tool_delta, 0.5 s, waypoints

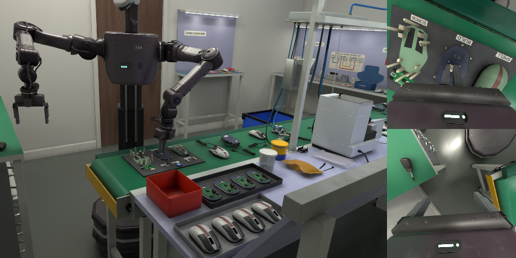R -705 449 1332, 0 100 0, 97 0 23, 110. L -128 608 1449, -15 99 0, 61 9 79, 6. Base. Camera 642, 2 32 95, 100 -6 0

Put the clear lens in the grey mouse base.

R500500500500500500500 L499501501493493500499 B500500499
